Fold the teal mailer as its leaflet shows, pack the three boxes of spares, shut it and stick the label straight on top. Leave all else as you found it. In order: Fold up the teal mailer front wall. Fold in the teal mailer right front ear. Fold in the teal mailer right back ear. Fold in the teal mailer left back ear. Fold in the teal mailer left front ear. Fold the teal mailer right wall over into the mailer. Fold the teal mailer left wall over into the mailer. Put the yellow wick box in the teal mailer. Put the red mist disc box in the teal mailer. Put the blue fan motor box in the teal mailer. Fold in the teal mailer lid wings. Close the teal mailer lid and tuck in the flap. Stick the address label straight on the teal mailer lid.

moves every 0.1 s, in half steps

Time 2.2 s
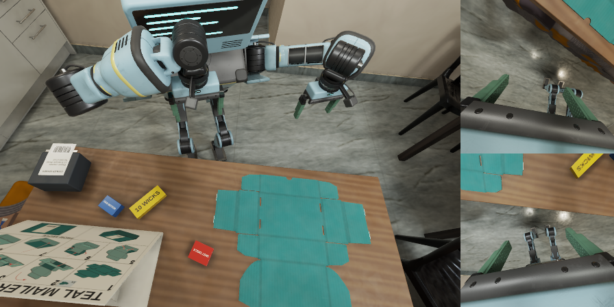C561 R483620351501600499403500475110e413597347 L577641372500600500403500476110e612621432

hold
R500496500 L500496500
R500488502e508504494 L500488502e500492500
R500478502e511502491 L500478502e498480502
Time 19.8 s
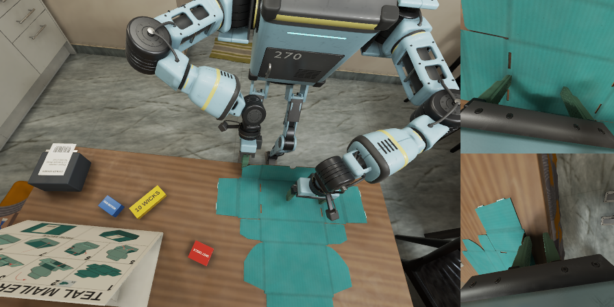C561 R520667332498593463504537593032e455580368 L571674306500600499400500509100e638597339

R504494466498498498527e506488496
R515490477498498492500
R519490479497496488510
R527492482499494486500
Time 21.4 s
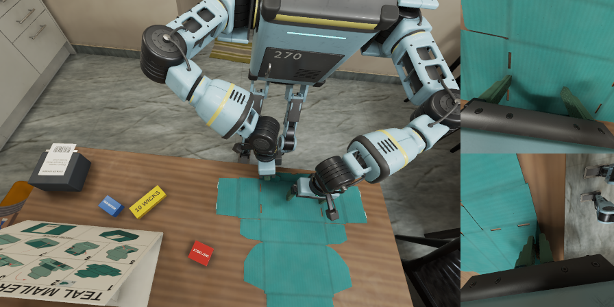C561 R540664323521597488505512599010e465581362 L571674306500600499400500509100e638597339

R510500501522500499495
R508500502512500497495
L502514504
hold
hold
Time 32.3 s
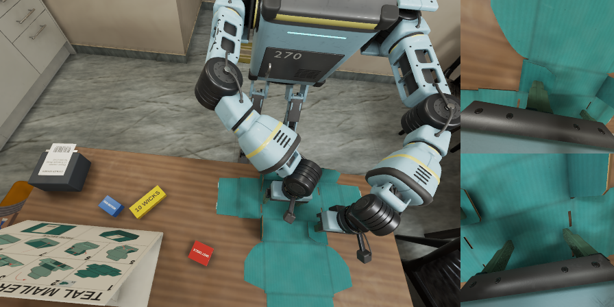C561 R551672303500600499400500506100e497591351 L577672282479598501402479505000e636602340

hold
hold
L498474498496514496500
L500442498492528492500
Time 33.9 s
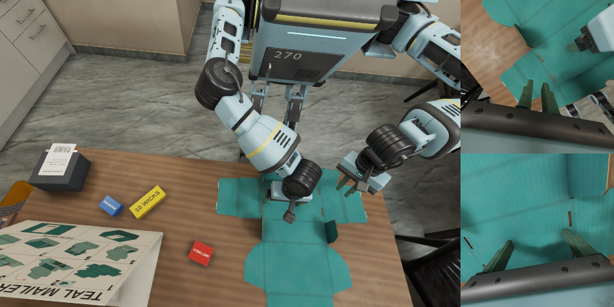C561 R551672303500600499400500506100e497591351 L594651308498598482439513578018e665583345

L526504567491532490500e541490520
L522504567491532490500e535490518
L518504569491532490500e529490516
L518500567491534490500
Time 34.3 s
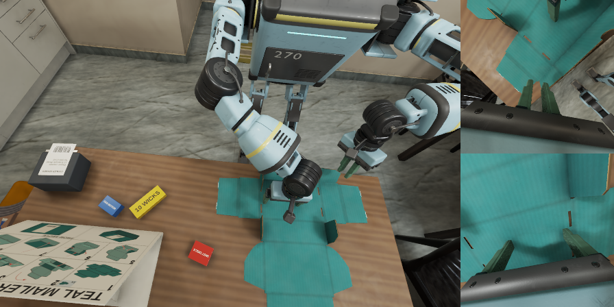C561 R551672303500600499400500506100e497591351 L599651324499597475461523589018e673581349

L518502567491534489500
L518506565489532489500
L515518553489532491500
L510534539491532490500
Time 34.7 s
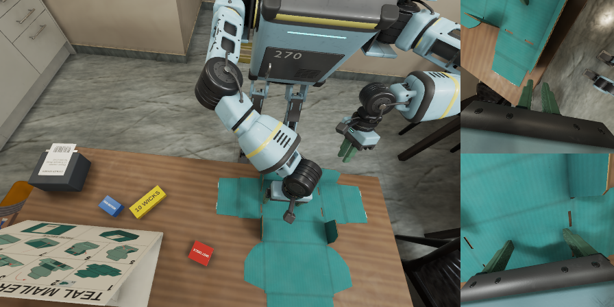C561 R551672303500600499400500506100e497591351 L602653337499594467486532594018e677581352

L505554520491532490500
L502568504491530490500e492530492
L500566498496518494500e485530491
L500550498498508498500
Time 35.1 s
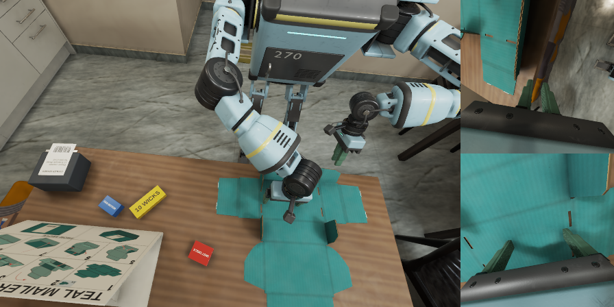C561 R551672303500600499400500506100e497591351 L603666339498593463505537593018e676587351

L500528498
L500510498500500500500
hold
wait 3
L500502494
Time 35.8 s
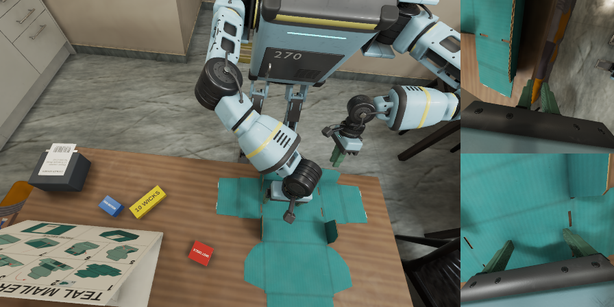C561 R551672303500600499400500506100e497591351 L603669339498593462505538592018e675589351

hold
hold
hold
L496502466
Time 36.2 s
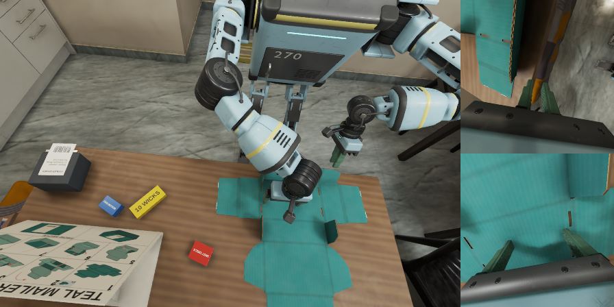C561 R551672303500600499400500506100e497591351 L603669338498593462505538593018e675589351

L492500440500500500519
L491496448
L490494471500500502533
L485492479500502506500
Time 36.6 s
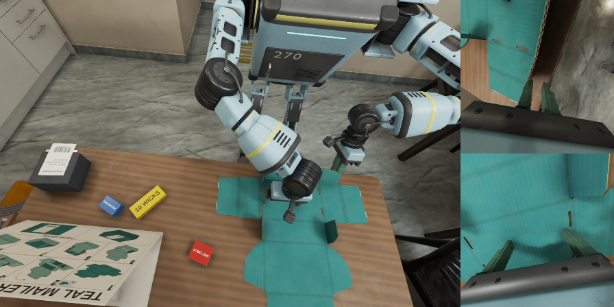C561 R551672303500600499400500506100e497591351 L601668329497593462505538592018e674588350

L479492481501504512540
L471494484501506514539
L465494486501506514527e494494496
L461494488501506514500e490498495
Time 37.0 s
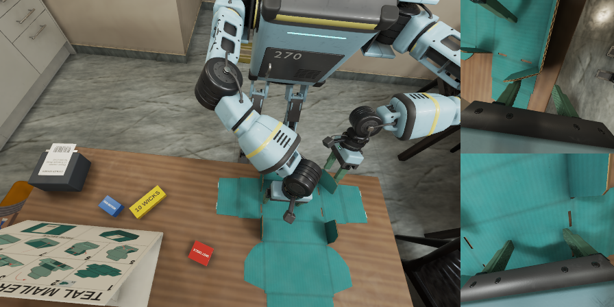C561 R551672303500600499400500506100e497591351 L594666326486592463505538593063e674588350

L459496490501506514496
L462502496501506514500
L464502498503506512476
L467500492510504507500
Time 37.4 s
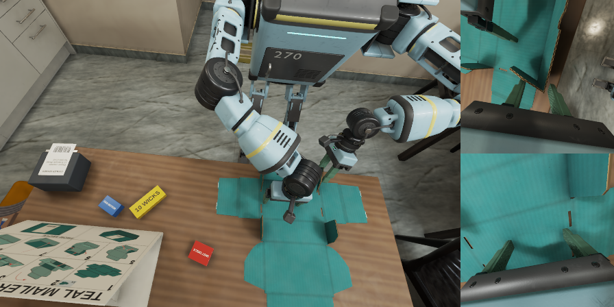C561 R551672303500600499400500506100e497591351 L586665325477591466505536593039e672589349

L471500486518502503483
L477500487522500501500
L485502491524500499490
L490502493524500499500
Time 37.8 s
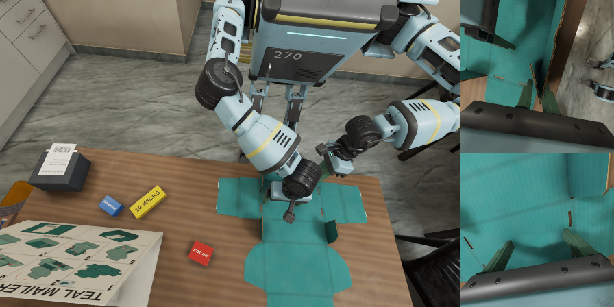C561 R551672303500600499400500506100e497591351 L582665323477595481505521598019e667588346

L490502495522500499491
L488502501524500499491e479496491
L490502503522500501495
L494502502514500501495
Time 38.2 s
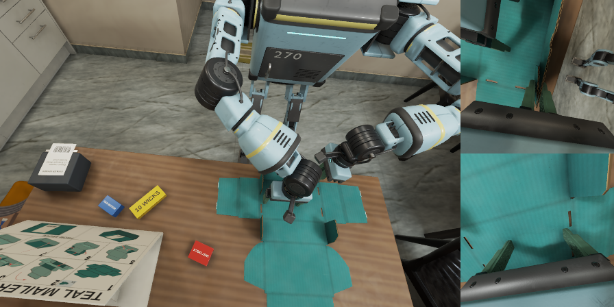C561 R551672303500600499400500506100e497591351 L580665323477597496504505600008e664588345

L498502502506500500495
L498502506
hold
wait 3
L504502500500504500521
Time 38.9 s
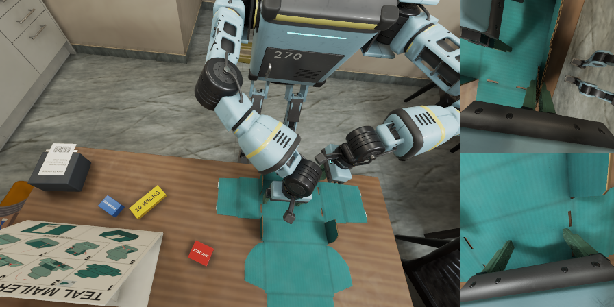C561 R551672303500600500400500506100e497591351 L580665323477597496504505600007e663588345

L512500495496504500540
L522498497492502500540
L526492502490500501540
L526476504492500500530
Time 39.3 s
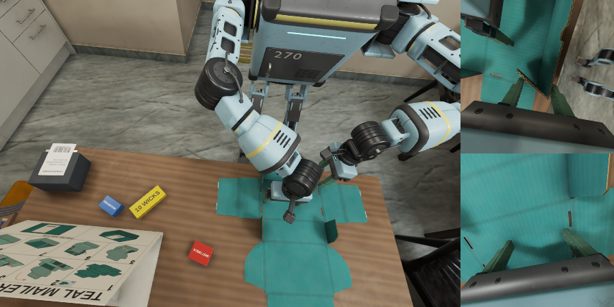C561 R551672303500600499400500506100e497591351 L584664323477597490505512599060e668587346

L522456503498500498540
L512436493504500494540e506456506
L505426478505500490500
L499450448507500488500
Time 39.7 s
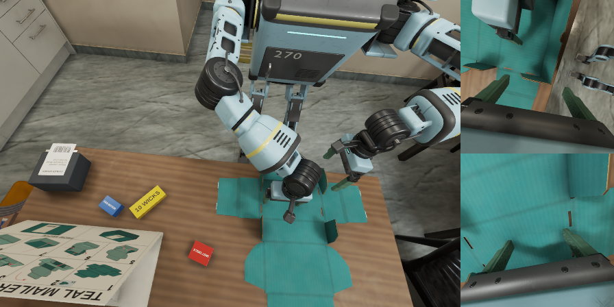C561 R551672303500600499400500506100e497591351 L587650320482598491505510599107e670579348

L497482422507500486500
L496500408507500488500
L496504404505498488500e439504478
L498506404505498488500e431506478
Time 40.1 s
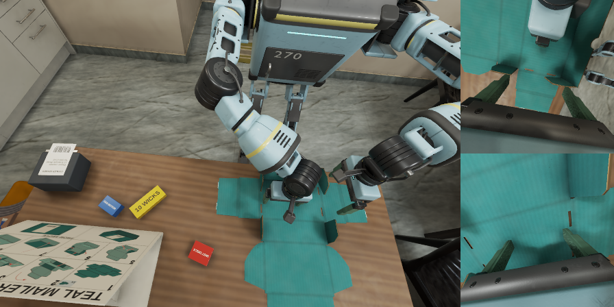C561 R551672303500600499400500506100e497591351 L586649301491600496506505600107e658579343

L498508406505500488500e423512479
L497528414505500488500e419528483
L496544426505498490500e415536485
L497536456502498494500
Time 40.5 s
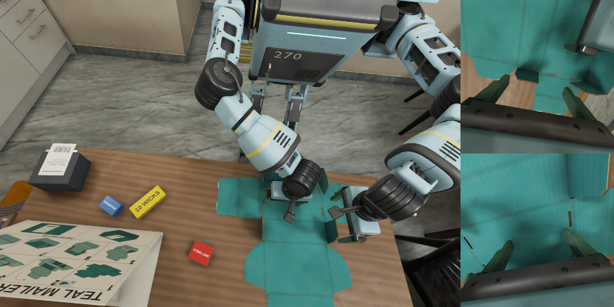C561 R551672303500600500400500506100e497591351 L585655285499600501505499600107e640584339

hold
L502504494498500498500
L502502496
hold
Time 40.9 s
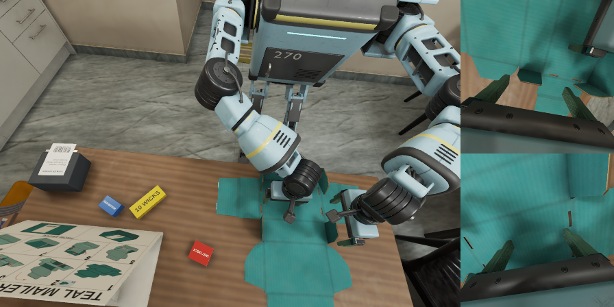C561 R551672303500600499400500506100e497591351 L585655284500600500505500600107e637585339

hold
hold
L500504496
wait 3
R500524500 L500532494
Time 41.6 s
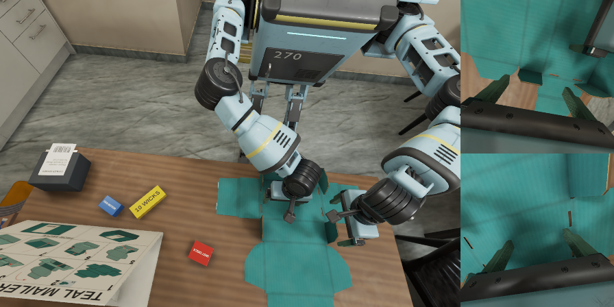C561 R551672303500600499400500506100e497591351 L585656284500600500505500600107e637585339

R500526500 L500560492
L500574492
L499564490500498500500
L500542494
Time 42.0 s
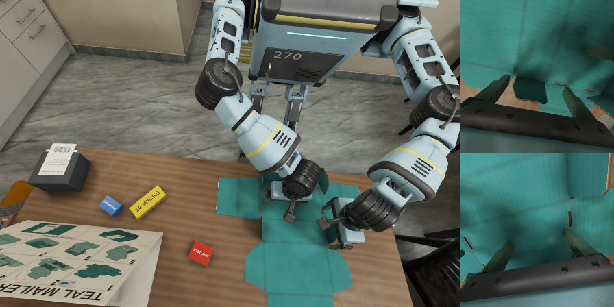C561 R551672303500600499400500506100e497591351 L585670283500600500504500600107e634594339

hold
L500500504
L501494510
L501490510
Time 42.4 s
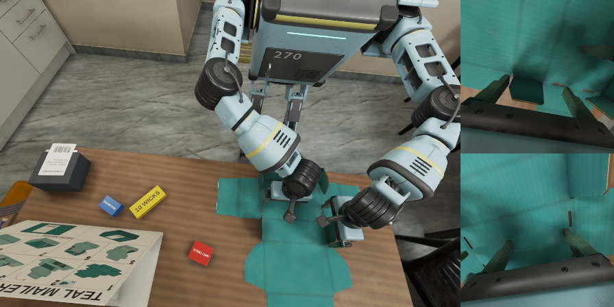C561 R551672303500600499400500506100e497591351 L585669284500600500504500600107e636594339

L500488506
L500486506
L500484506e508482500
L501482512504500500500e508480500
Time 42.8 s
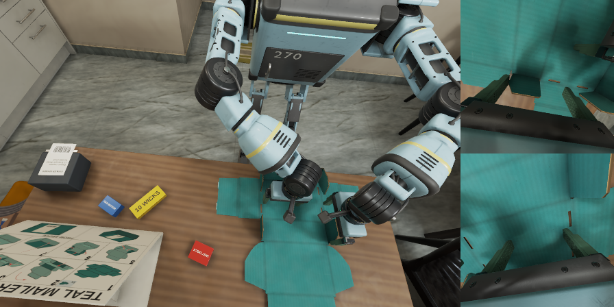C561 R551672303500600500400500506100e497591351 L585665286500600499504501600108e638591339

L501480516508500500500
L501480522512500499500
L500478526516502499500
L500480530520502499500
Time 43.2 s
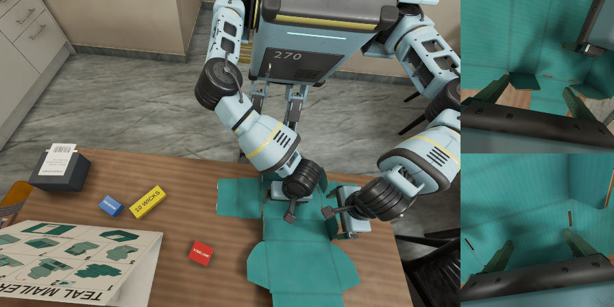C561 R551672303500600500400500505100e497591351 L586659290500600506505494600109e639588339

L500484530520500499500
L502492534520500499500
L500496538520500499500
L502502540516500499500
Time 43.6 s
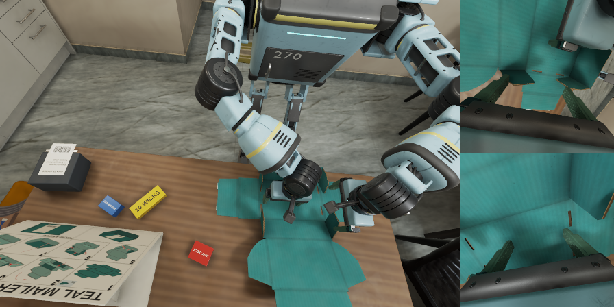C561 R551672303500600499400500505100e497591351 L586654295501599514504485599109e640586339

L502510540
L502516540
L502522540e516502503
L502528540e512504501
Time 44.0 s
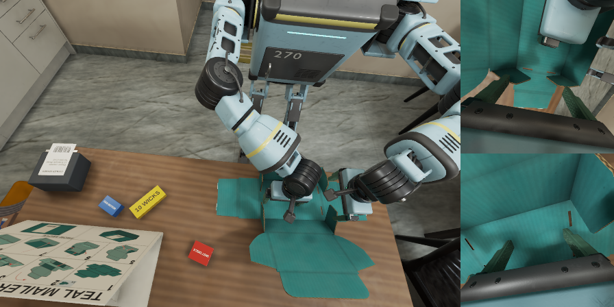C561 R551672303500600499400500505100e497591351 L586653302501599514504486599107e645584340

L502532536
L504534526506500500500
L505538516498502500500
L505538510496502500500
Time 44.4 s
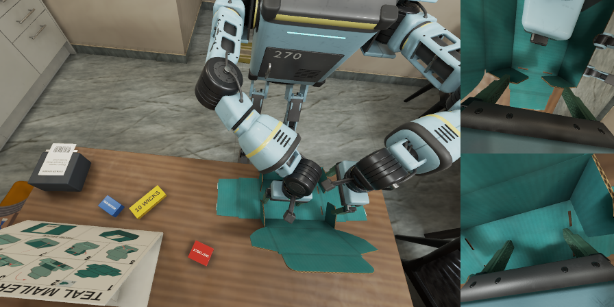C561 R551672303500600499400500505100e497592351 L586654306500600507504493600107e650582341

L502536508498500500486
L502536502504500500500
L504534496508500500480
L504536492
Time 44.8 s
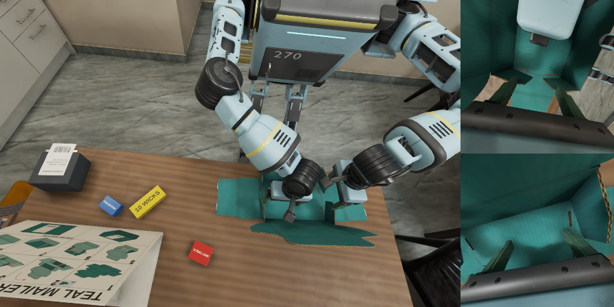C561 R551672303500600499400500505100e497592351 L586656306500600502504498600076e651582341

L504534492508500500485
L504538492502500500500
L504536492498500500500
L504536494
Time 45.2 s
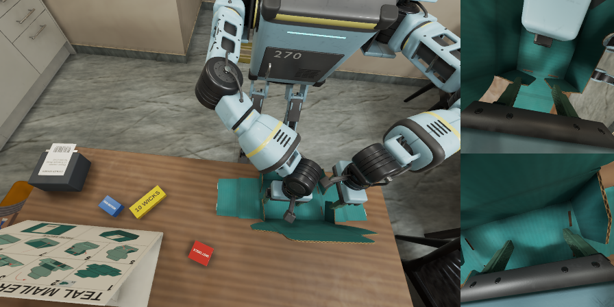C561 R551672303500600499400500505100e497592351 L586657304499600497504503600062e652582341

L502536496508502498503
L496536498
L490538499508500500505
L486538499
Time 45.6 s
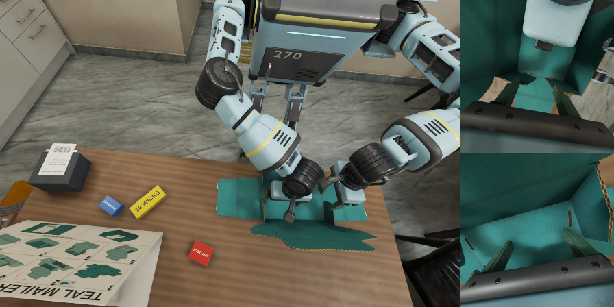C561 R551672303500600499400500505100e497592351 L584656304500600496504504600067e650582341

L486540501510502499508
L488538503510502499500
L492540502
L498538502e486514497
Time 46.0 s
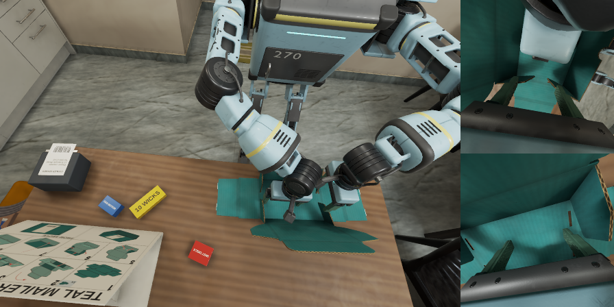C561 R551672303500600499400500505100e497592351 L580657304499600497504504600074e647583340

hold
hold
hold
L514506497510500497516
